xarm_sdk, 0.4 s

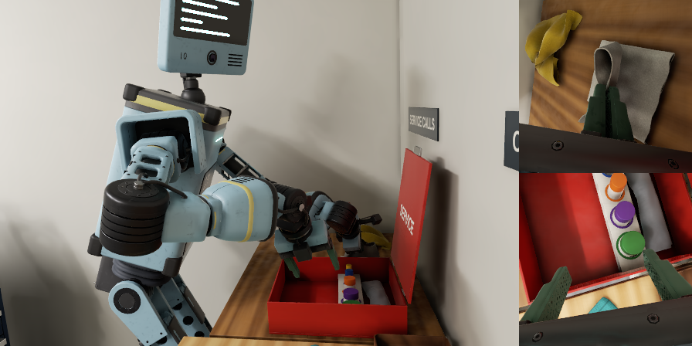R 378 -298 920, 32 42 -85, 94 -23 24, 83. L 560 67 830, 37 64 -68, -13 -69 -72, 3. Base. Camera 285 -1179 1285, -2 99 -16, 100 1 -6
right.set_servo_cartesian([378.2, -297.5, 919.7, 164.2, -27.8, 84.0])
right.set_gripper_position(641)
left.set_servo_cartesian([559.8, 67.1, 830.5, -133.3, -10.1, -20.9])
left.set_gripper_position(21)
base.move(0.0, 0.0, 0.0)

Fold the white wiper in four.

right.set_servo_cartesian([378.0, -297.4, 919.6, 164.2, -27.8, 84.0])
left.set_servo_cartesian([557.1, 57.5, 811.0, -145.7, -12.1, -18.5])
left.set_gripper_position(44)
base.move(0.0, -0.1, 0.0)
